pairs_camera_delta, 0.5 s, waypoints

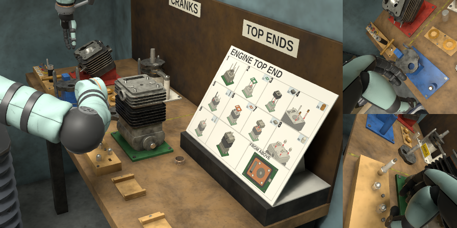R -212 61 1281, -2 90 44, 15 -43 89, 12, tips 14 22 91, 14 57 91, 5 37 62. L -337 -235 1446, 17 98 6, 43 -2 -90, 32, tips 13 -16 105, 20 -61 105, 5 -62 105. Base. Camera 1477, 2 -90 -44

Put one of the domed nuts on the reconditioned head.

R: position x=-1 y=+45 z=+20 rotation rx=-0.1 ry=+0.6 rz=+0.5 thumb thumb_x=+0 thumb_y=+0 thumb_z=+0 index index_x=+0 index_y=+0 index_z=+0 middle middle_x=+0 middle_y=+0 middle_z=+1 | L: position x=+0 y=+0 z=+0 grip=+1 thumb thumb_x=+0 thumb_y=+0 thumb_z=+0 index index_x=+0 index_y=+0 index_z=+0 middle middle_x=+0 middle_y=+0 middle_z=+0 | base forward=+0 left=+0 turn_left=+0.0
